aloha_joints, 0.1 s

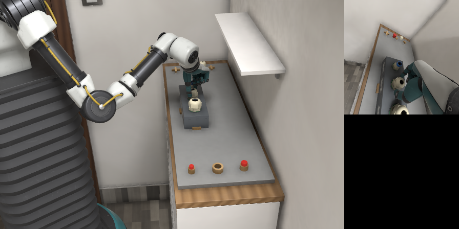R joints 15 26 104 44 -83 -23, 495 -302 100, 1 0 -100, 84 54 0, 24, tips 15 20 124, 15 74 125, 6 43 74, -9 40 66, -21 39 59. Torso joints 440. Base. Camera -264 -1285 796, 47 70 -54, 81 -58 -3
[0.269, 0.458, 1.807, 0.763, -1.451, -0.405, 0.25, 0.015, 0.020, 0.124, 0.015, 0.074, 0.125, 0.006, 0.043, 0.074, -0.009, 0.040, 0.066, -0.021, 0.039, 0.059, 0.440, 0.000, 0.000, 0.000]

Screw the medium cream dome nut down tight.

[0.302, 0.481, 1.761, 0.868, -1.485, -0.544, 0.25, 0.015, 0.019, 0.124, 0.015, 0.073, 0.125, 0.006, 0.043, 0.074, -0.009, 0.040, 0.065, -0.021, 0.040, 0.059, 0.440, 0.000, 0.000, 0.000]
